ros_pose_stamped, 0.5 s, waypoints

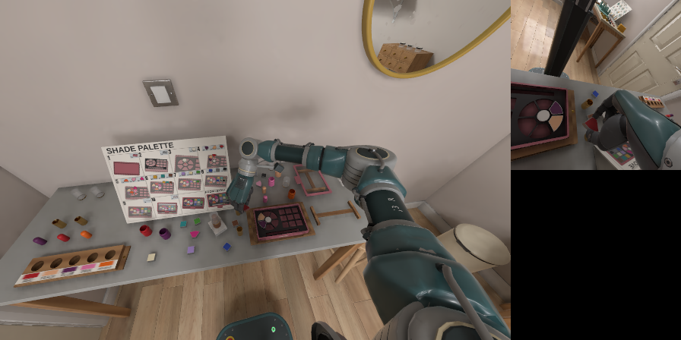R 472 -52 78, 1 1 -100, -79 62 0, 11, tips 15 28 124, 15 65 126, 6 44 70, -10 40 63, -21 40 57. Base. Camera 134 -19 629, 67 -15 -72, -22 -98 0
pose: {position: {x: 0.4716, y: -0.0520, z: 0.0785}, orientation: {x: -0.437, y: 0.899, z: 0.002, w: 0.004}}
gripper: {position: 0.0115}
thumb: {thumb_x: 0.0154, thumb_y: 0.0277, thumb_z: 0.1241}
index: {index_x: 0.0153, index_y: 0.0646, index_z: 0.1258}
middle: {middle_x: 0.0061, middle_y: 0.0437, middle_z: 0.0700}
ring: {ring_x: -0.0096, ring_y: 0.0405, ring_z: 0.0626}
little: {little_x: -0.0215, little_y: 0.0401, little_z: 0.0565}
base: {forward: 0.0000, left: 0.0000, turn_left: 0.000}

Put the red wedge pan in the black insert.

pose: {position: {x: 0.4713, y: -0.0522, z: 0.0788}, orientation: {x: -0.437, y: 0.899, z: 0.002, w: 0.005}}
gripper: {position: 0.0000}
thumb: {thumb_x: 0.0153, thumb_y: 0.0307, thumb_z: 0.1236}
index: {index_x: 0.0155, index_y: 0.0620, index_z: 0.1252}
middle: {middle_x: 0.0059, middle_y: 0.0436, middle_z: 0.0706}
ring: {ring_x: -0.0100, ring_y: 0.0405, ring_z: 0.0631}
little: {little_x: -0.0211, little_y: 0.0397, little_z: 0.0569}
base: {forward: 0.0510, left: 0.0228, turn_left: -0.073}
